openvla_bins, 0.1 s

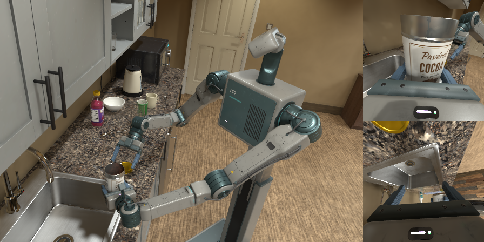R -282 200 1376, -36 89 -27, 92 28 -28, 100. L -286 272 1201, -49 -33 81, 87 -15 46, 77. Camera 1028, 11 -86 -50

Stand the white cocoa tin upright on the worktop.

131 125 109 129 123 125 232 128 128 128 128 128 128 155
